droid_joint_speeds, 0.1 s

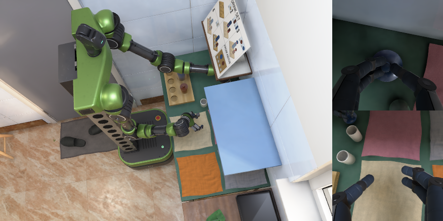R joints 17 -11 130 51 -104 72, 460 -219 157, 52 8 -85, 15 -99 0, 50, tips 0 -34 145, 12 33 147, -12 33 147. L joints -16 39 46 37 -59 93, 735 -12 38, 31 3 -95, 9 -100 0, 7, tips 0 12 145, 12 -11 146, -12 -13 146. Torso joints 609. Base. Camera 382 -832 1825, -6 40 -91, 98 -16 -13

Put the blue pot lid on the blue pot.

[0.00, 0.00, -0.01, 0.00, 0.00, 0.00, 0.60, 0.000, 0.000, 0.000, 0.000, 0.000, 0.000, 0.000, 0.000, 0.000, 0.11, -0.65, 1.06, -0.06, -0.40, 0.16, 1.00, 0.000, 0.000, 0.000, 0.000, 0.000, 0.000, 0.000, 0.000, 0.000, 0.000, 0.000, 0.000, 0.00]
